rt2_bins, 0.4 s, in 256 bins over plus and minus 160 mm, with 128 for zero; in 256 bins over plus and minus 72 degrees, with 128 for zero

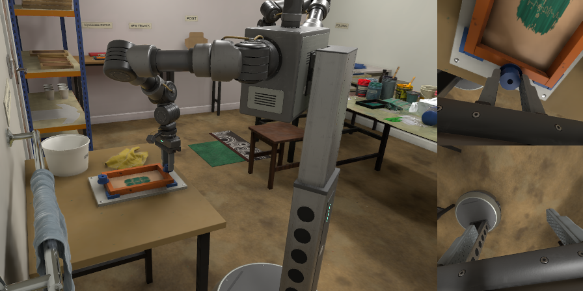R 326 -481 341, 0 0 -100, 0 -100 0, 110. L 410 191 56, 0 0 -100, 94 -35 0, 31. Base. Camera -336 1177 643, 44 -82 -37, -87 -49 4

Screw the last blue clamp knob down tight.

0 128 128 128 128 128 128 0 128 128 128 128 128 108 255 128 128 128
